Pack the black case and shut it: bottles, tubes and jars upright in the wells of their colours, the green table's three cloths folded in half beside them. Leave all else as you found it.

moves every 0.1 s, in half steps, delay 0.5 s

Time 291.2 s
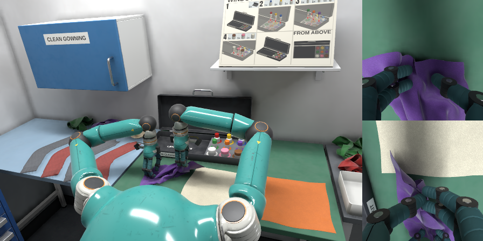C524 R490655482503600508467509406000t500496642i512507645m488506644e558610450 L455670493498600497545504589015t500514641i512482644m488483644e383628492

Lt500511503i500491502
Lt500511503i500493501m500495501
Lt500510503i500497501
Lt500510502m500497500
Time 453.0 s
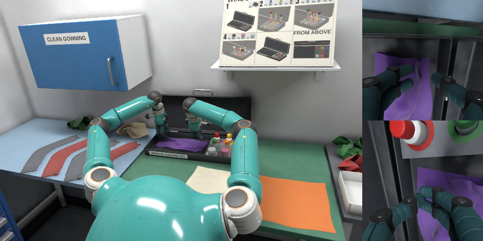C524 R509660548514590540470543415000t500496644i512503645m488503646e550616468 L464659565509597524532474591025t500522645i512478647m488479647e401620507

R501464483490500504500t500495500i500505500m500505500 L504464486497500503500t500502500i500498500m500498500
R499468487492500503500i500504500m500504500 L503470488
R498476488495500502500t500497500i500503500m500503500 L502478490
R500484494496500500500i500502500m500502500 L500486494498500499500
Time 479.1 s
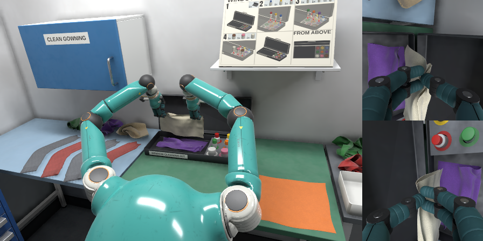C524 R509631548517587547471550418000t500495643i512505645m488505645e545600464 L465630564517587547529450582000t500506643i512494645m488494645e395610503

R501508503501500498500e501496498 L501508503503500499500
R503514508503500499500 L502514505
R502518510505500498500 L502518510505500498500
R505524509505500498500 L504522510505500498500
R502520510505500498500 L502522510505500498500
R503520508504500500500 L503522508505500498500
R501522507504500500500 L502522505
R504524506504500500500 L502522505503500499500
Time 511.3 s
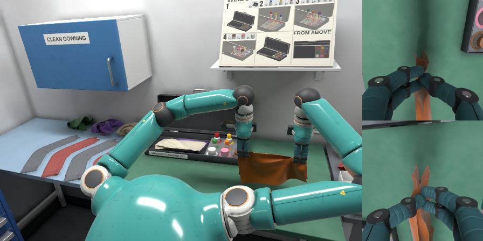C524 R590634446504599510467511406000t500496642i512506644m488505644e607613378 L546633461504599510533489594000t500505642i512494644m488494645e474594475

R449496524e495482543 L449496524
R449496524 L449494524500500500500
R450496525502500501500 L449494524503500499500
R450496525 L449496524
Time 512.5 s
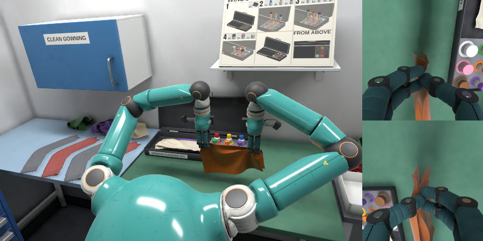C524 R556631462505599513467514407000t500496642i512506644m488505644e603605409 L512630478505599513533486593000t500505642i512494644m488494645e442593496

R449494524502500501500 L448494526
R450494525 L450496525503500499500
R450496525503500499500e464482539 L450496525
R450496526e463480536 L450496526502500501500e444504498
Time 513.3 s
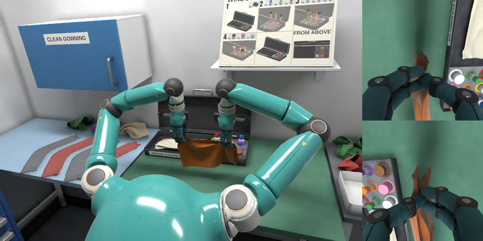C524 R533629472505599515467516407000t500496642i512506644m488505644e591598430 L489628488506599515533484593000t500504642i512494644m488494645e419596501

R457498536503498499500 L457498536
R458498537503500499500e458490528 L458498537504500500500e452500486
R458498537504500500500e457488525 L458498539e450494479
R458498537e456492527 L458498537503500499500e455502483
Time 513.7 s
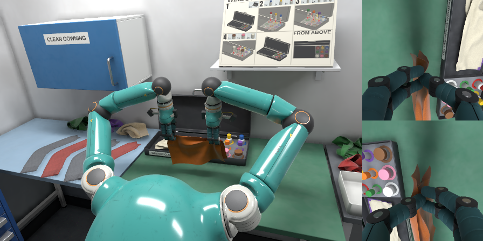C524 R521628479506598517467518407000t500496642i512506644m488505644e581595440 L477627496506598517533482593000t500504642i512494644m488494645e404599500

R458500539503500499500 L458500539503500499500
R459498539504500500500 L458500539504500500500
R461498540504500500500 L461498540504500500500
R465500542505500498500 L466498544505500498500
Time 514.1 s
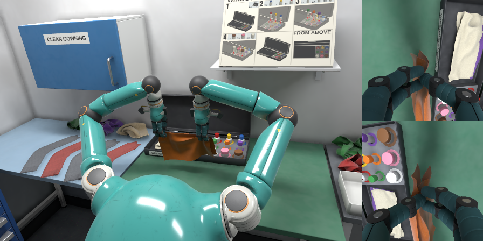C524 R511627488507598519467520408000t500496642i512506644m488505644e571593447 L467627504507598519533480592000t500504642i512494644m488494645e393600497

R473500547507500499500 L473500549507500499500
R480500552508500497500 L480500552508498497500
R491502553510500498500e472498510 L491502553510500498500
R501502555512500497500 L501502555512500497500
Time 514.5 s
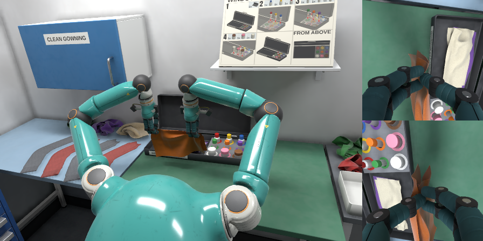C524 R503627495507598521467522408000t500496642i512506644m488505644e564592452 L459627511507598521533478592000t500504642i512494644m488494645e387602496

R512502555512500497500m500489495 L510502554512500497500
R517502553512500497500 L517502553512500497500
R519504552512500497500 L519504552512500497500e510500507
R519504552510500496500 L519504552510500496500
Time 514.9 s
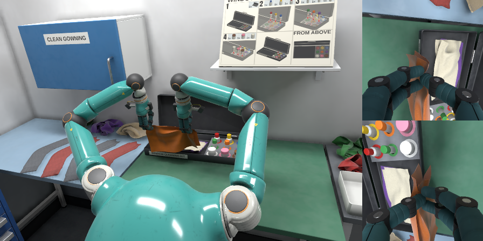C524 R496627505509596525468526409000t500496642i512506644m488505644e555593456 L453626522509596525532473591000t500504642i512494644m488494645e382605494

R519504552510500496500 L519504553510500496500
R517506553510500496500 L517506553510500496500
R518508551510500498500 L518508551510500496500
R519510552508500497500 L518510551508500497500
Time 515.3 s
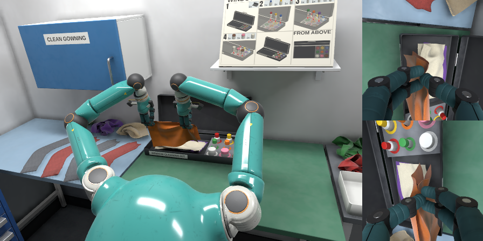C524 R499628519512593534469536412000t500496642i512506644m488505644e551594458 L455627535512593534531464588000t500504642i512494644m488494645e384606496

R519512552508500497500e488508508 L519510552508500497500
R518514551507500499500 L519512552508500497500
R517510546505500498500 L517512546
R514510539505500498500 L514510539504500500500
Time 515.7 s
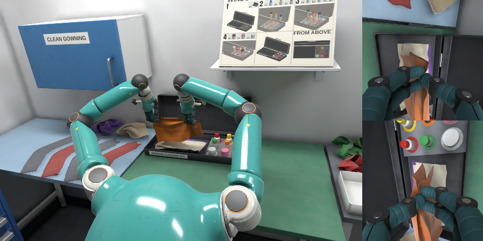C524 R502629529514591540470542415000t500496642i512506644m488505644e550596460 L458628546514591540530458585000t500504642i512494644m488494645e387607498

R510508528 L510508528
R506504516 L506504516503500499500
R503502508 L503502508
L501500503
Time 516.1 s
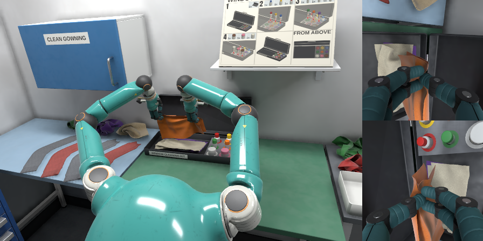C524 R506631541516588545471547417000t500496642i512506644m488505644e547598462 L462630557516588545529452583000t500504642i512494644m488494645e391609501

hold
hold
hold
hold
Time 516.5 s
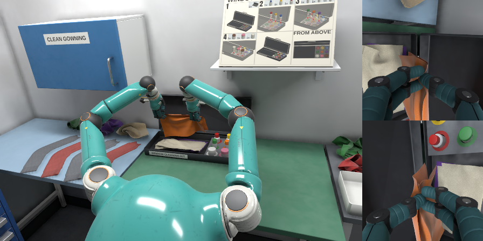C524 R509633548516587547471549418000t500496642i512506644m488505644e545601464 L465632564516587547529451582000t500504642i512494644m488494645e395610503

R500500504503500499500 L501502503503500499500
R503502508505500498500 L501502507505500498500
R503506514508500497500 L503506514506500496500
R506510518508500497500 L503510519508500497500
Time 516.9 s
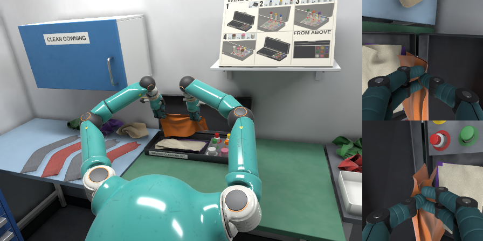C524 R509633548516587547471550418000t500496642i512506644m488505644e545601464 L465632564517587547529450582000t500504642i512494644m488494645e395610503

R503518514508500497500 L500516515508500497500
R500524504505500498500 L500522506507500499500
R499524497 L499524497
R499524493 L498524490500500500500
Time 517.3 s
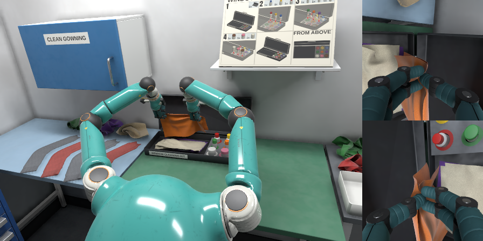C524 R509633549517585549472552420000t500496642i512506644m488505644e545601464 L465632566518585549529448580000t500504642i512494644m488494645e394611503

R498524490 L497524488498500499500
R497524488497500501500e510500498 L497524488498500499500
R495522487 L494522489497500501500
R495520487497500501500 L495522487
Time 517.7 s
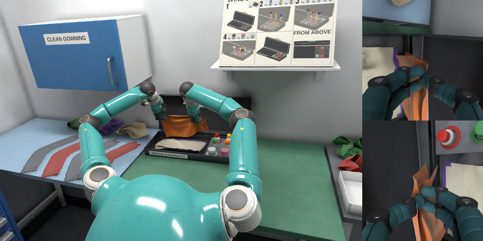C524 R509637551519583553473556422000t500496642i512506644m488505644e547603464 L465636568519582554528443577000t500504642i512494644m488494645e393613503

R496518490 L497518488497500501500
R497514492 L497514492
R498510495 L498510495497500501500
R500506496 L499506497
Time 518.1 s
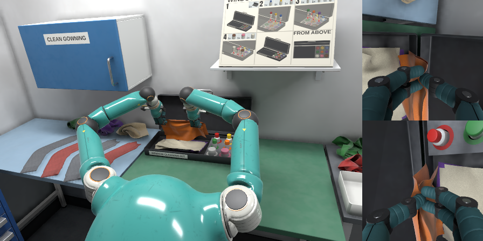C524 R509643549519583553473556422000t500496642i512506644m488505644e549604464 L465642566519583553528444578000t500504642i512494644m488494645e390615502

hold
hold
L498500499
hold
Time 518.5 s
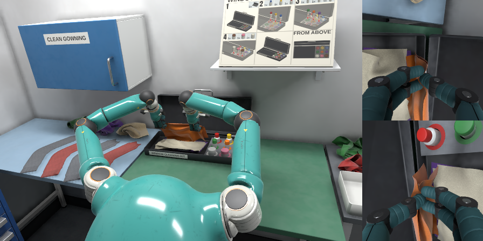C524 R508646547518584552472555421000t500496642i512506644m488505644e551605464 L464645564518584552528445579000t500504642i512494644m488494645e388616502

L500500500
hold
hold
R498498499497500501500 L499498497
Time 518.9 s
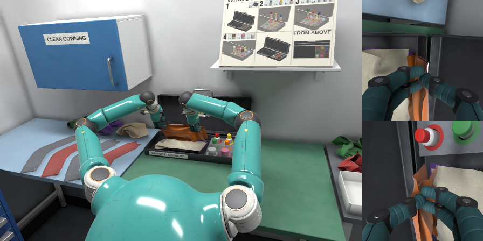C524 R508647547518584552472555421000t500496642i512506644m488505644e551605464 L464646563518584551528446579000t500504642i512494644m488494645e388616502

R498494495 L498496495
R496490490 L496490490498500499500
R495488485497500501500 L495486485496500500500
R494488484 L495486485
R495488485496500500500 L494488484497500503500
R494488482 L494490482
R494490482497500501500 L494490482497500501500
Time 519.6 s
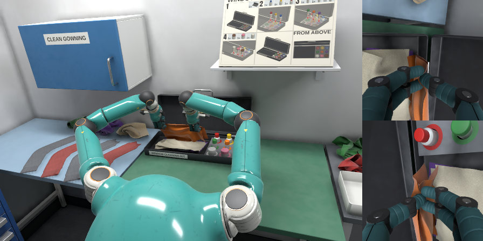C524 R508646546518584551472554420000t500496642i512506644m488505644e551605464 L463646563518584551528446579000t500504642i512494644m488494645e387616502

R495494485497500501500 L494494484
R496496490497500501500 L494496489497500501500
R497496492 L497496492
R498496495
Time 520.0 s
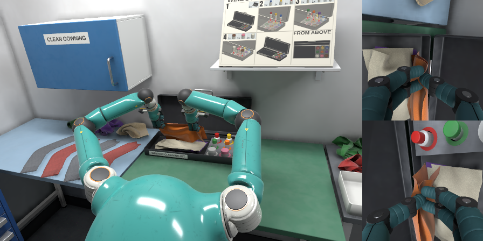C524 R507644543518585549472552419000t500496642i512506644m488505644e551604463 L462643559517585549529448581000t500504642i512494644m488494645e387615501

hold
hold
hold
hold
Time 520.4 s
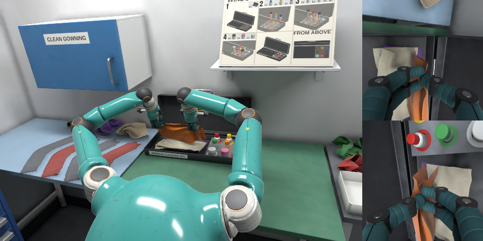C524 R505642539517587547472550418000t500496642i512506644m488505644e552602463 L461641556517586547529450581000t500504642i512494644m488494645e385614500

R502504501 L500502500
R502506505 L500506500
R502512510 L502514501
R503516512 L501520503
R505518515503500499500 L501520503
R505518515 L502520501498500499500
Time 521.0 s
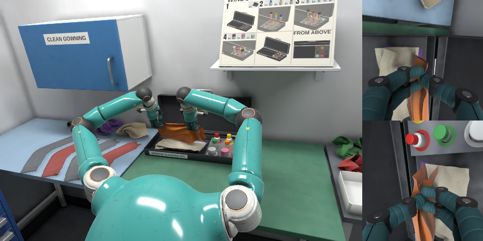C524 R505642539517587547471550418000t500496642i512506644m488505644e552602463 L461641555517587547529450582000t500504642i512494644m488494645e386614500

R502520510 L501520498
R502522505499500502500 L499520497497500501500
R500522500497500501500 L498520495497500501500
R499522497497500501500 L497518492497500501500
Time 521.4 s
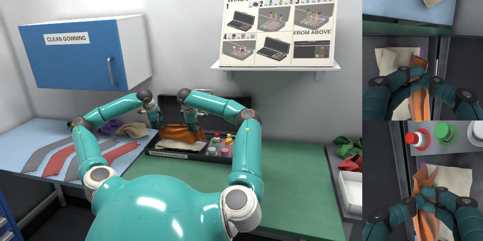C524 R506644540517587547471550418000t500496642i512506644m488505644e552604463 L461644556517587547529450582000t500504642i512494644m488494645e385615500

R497522492497500501500 L495516491496500500500
R496520490495500502500 L496518490495500502500
R495518487e502502501 L496516490
R495516485496500500500e506498496 L495514487497500501500
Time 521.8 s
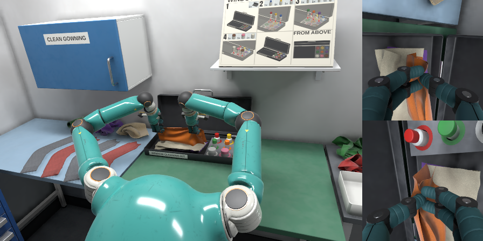C524 R506649543517586547471550418000t500496642i512506644m488505644e552607464 L461649555516587546529451582000t500504642i512494644m488494645e385617500

R496514483495500502500 L493514486496500500500
R494514482 L495514487495500502500
R494514482496500500500t500513493 L495514487495500502500
R494512482496500500500 L495512485
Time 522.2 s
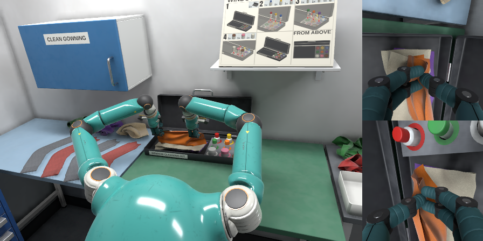C524 R506653541516588545471548417000t500496642i512506644m488505644e553608465 L460652553516589544530454584000t500504642i512494644m488494645e384618500

R494510484497500503500 L495510487497500501500
R497508488 L496506490497500501500
R497506492497500501500 L498504495497500501500
L499502497497500501500
